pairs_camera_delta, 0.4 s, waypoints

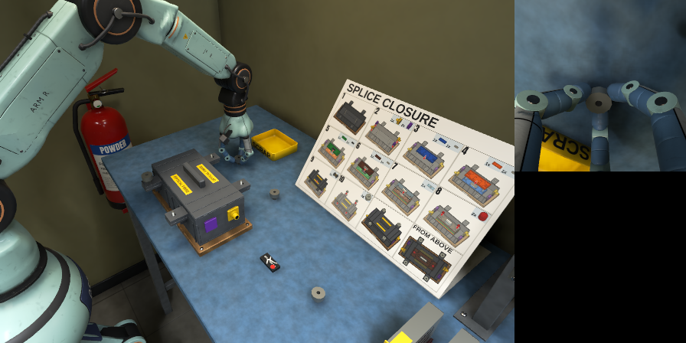R -56 -40 992, 2 80 60, -68 -43 60, 19, tips 0 -19 146, 14 8 146, -16 9 146. Base. Camera 581, -2 -80 -60

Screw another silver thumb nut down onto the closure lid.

position x=+0 y=-3 z=-2 rotation rx=+0.0 ry=-1.0 rz=-0.7 grip=-15 thumb thumb_x=+0 thumb_y=+8 thumb_z=-4 index index_x=-10 index_y=-7 index_z=-6 middle middle_x=+11 middle_y=-6 middle_z=-6 | base forward=+0 left=+0 turn_left=+0.0
